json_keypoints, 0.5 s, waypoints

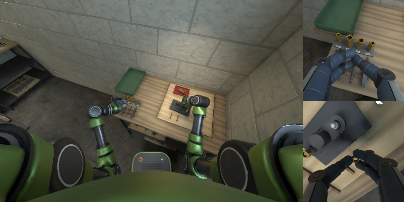R 479 -259 114, 0 0 -100, -88 -48 0, 2, tips 0 -10 145, 12 8 146, -12 10 147. L 499 220 189, 74 -14 -66, -18 -98 0, 0, tips 0 5 145, 12 -4 146, -12 -4 146. Base. Head 0 58. Camera 101 0 848, 53 0 -85, 0 -100 0
{"right": {"points": [479.2, -258.5, 234.1, 488.9, -253.4, 114.1, 469.9, -263.7, 114.1], "thumb": [0.0, -9.6, 145.4], "index": [11.5, 8.2, 146.3], "middle": [-11.5, 10.0, 147.0]}, "left": {"points": [410.8, 236.5, 268.0, 497.3, 210.3, 188.5, 500.9, 230.0, 188.5], "thumb": [0.0, 4.5, 144.9], "index": [11.5, -4.0, 146.4], "middle": [-11.5, -3.7, 145.7]}, "base": [0.0, 0.0, 0.000], "head": [0.000, 1.011]}

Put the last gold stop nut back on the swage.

{"right": {"points": [533.2, -298.0, 280.3, 542.3, -294.8, 160.3, 524.0, -303.0, 160.4], "thumb": [0.0, -4.4, 143.4], "index": [11.5, 4.1, 144.7], "middle": [-11.5, 4.3, 145.1]}, "left": {"points": [410.8, 236.4, 268.0, 497.2, 210.0, 188.5, 501.0, 230.2, 188.5], "thumb": [0.0, 2.2, 143.7], "index": [11.5, -3.2, 145.9], "middle": [-11.5, -3.3, 146.0]}, "base": [-0.3, -0.1, 0.000]}
